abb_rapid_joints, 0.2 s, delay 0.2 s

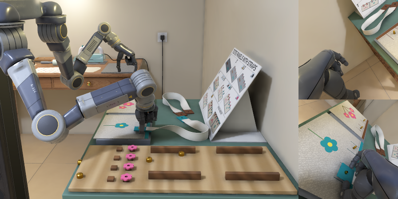R joints 32 43 -49 79 67 -93 -65, 489 -111 21, 0 0 -100, 0 100 0, 20, tips 17 23 106, 17 71 107, 6 45 63, -10 43 56, -22 42 51. L joints 80 35 -32 112 47 -105 -21, 374 442 128, 0 0 -100, -100 0 0, 46, tips 15 -5 124, 15 -89 125, 6 -44 74, -10 -40 66, -21 -39 59. Torso joints 532. Base. Camera 571 -1152 473, -5 95 -30, 100 5 -1
T_ROB_R: MoveAbsJ [31.7,43.1,-48.7,78.5,67.2,-92.9,-65.1], vmax, fine, tool0;
T_ROB_R: g_MoveTo 20.3;
T_ROB_R: Set_thumb [16.6,22.5,106.3];
T_ROB_R: Set_index [17.2,70.5,107.5];
T_ROB_R: Set_middle [6.2,45.2,62.8];
T_ROB_R: Set_ring [-10.4,42.9,55.8];
T_ROB_R: Set_little [-21.9,41.8,51.2];
T_ROB_L: MoveAbsJ [80.2,35.2,-31.9,111.6,46.9,-105.2,-20.8], vmax, fine, tool0;
T_ROB_L: g_MoveTo 46.3;
T_ROB_L: Set_thumb [15.0,-5.0,124.1];
T_ROB_L: Set_index [14.9,-88.9,125.4];
T_ROB_L: Set_middle [6.4,-43.6,74.0];
T_ROB_L: Set_ring [-9.6,-40.2,65.7];
T_ROB_L: Set_little [-21.0,-38.8,59.3];
Set_torso [531.6];
Set_base [0.0,0.0,0.0];

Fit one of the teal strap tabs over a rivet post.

T_ROB_R: MoveAbsJ [31.7,42.9,-48.7,78.3,67.1,-92.7,-65.4], vmax, fine, tool0;
T_ROB_R: g_MoveTo 23.2;
T_ROB_R: Set_thumb [16.3,20.0,106.3];
T_ROB_R: Set_index [16.9,72.8,107.6];
T_ROB_R: Set_middle [6.2,44.4,62.5];
T_ROB_R: Set_ring [-10.6,43.3,55.5];
T_ROB_R: Set_little [-21.2,40.9,52.0];
T_ROB_L: g_MoveTo 46.2;
T_ROB_L: Set_thumb [15.0,-4.7,124.1];
T_ROB_L: Set_index [14.8,-89.0,125.4];
T_ROB_L: Set_middle [6.5,-43.6,74.1];
T_ROB_L: Set_ring [-9.7,-40.2,65.8];
T_ROB_L: Set_little [-20.7,-38.8,59.3];
Set_base [0.0,-0.2,0.0];
